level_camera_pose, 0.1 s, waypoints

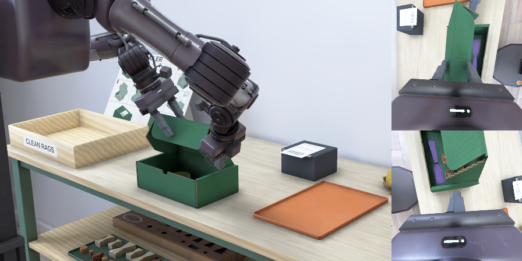R 42 517 1521, -7 82 57, 74 -34 58, 0. L -70 452 1650, 49 87 -4, -66 34 -67, 47. Base. Camera 631, -1 27 96, 100 4 0
R511629630493582557574466558000 L482613662549587496434534433047 B500500500

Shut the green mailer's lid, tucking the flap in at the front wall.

R509634637489592539569479569003 L482613662549587497434534433047
